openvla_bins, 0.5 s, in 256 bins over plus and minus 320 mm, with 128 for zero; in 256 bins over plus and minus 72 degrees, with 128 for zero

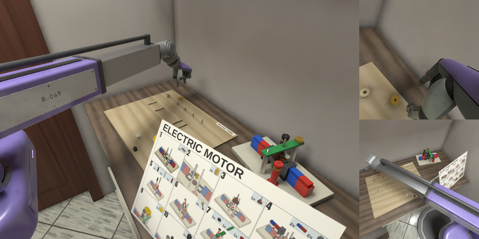R 9 -193 1108, 4 83 56, 69 -42 58, 20, tips 15 21 122, 15 75 123, 6 37 87, -8 31 78, -18 32 70. Base. Camera 584, -3 -82 -57

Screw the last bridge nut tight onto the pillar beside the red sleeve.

127 140 140 128 128 128 54 128 128 128 128 128 128 128 128 128 128 128 128 128 128 128 128 128 128
